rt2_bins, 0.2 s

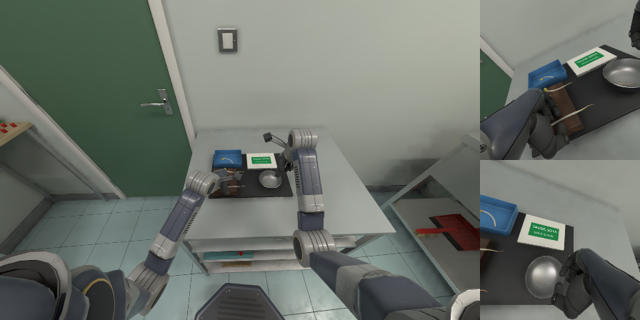R 553 -120 87, -27 23 -94, 91 -26 -32, 5, tips 17 33 106, 18 62 108, 7 43 74, -10 40 66, -22 40 59. L 503 84 37, 3 -26 -96, -99 -12 0, 5, tips 18 -32 106, 18 -61 107, 7 -44 74, -10 -41 65, -21 -39 60. Base. Camera 113 6 616, 70 5 -72, 7 -100 0

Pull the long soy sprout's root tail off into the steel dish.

0 128 128 128 128 128 128 242 128 128 128 128 128 128 128 128 128 128 128 128 128 128 128 128 128 128 128 128 128 255 127 125 128 128 131 127 128 128 128 128 128 128 128 128 128 128 128 128
